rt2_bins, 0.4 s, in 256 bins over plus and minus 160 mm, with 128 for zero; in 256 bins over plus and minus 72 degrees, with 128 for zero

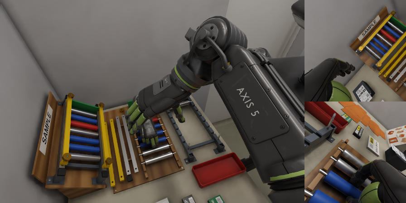R 486 -127 29, -2 9 -100, -27 96 9, 24, tips 15 27 124, 23 66 125, 7 66 125, -10 40 66, -22 39 60. L 456 90 459, 0 0 -100, -100 0 0, 96, tips 15 12 123, 21 -106 124, 4 -106 125, -13 -107 122, -28 -104 102. Base. Camera 456 355 782, 2 -72 -70, -100 3 -6

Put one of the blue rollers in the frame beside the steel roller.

0 128 128 128 128 128 128 248 129 141 123 127 122 126 127 122 125 128 128 126 129 128 126 128 128 128 128 128 128 0 128 128 128 128 128 128 128 128 128 128 128 128 128 128 128 128 128 128
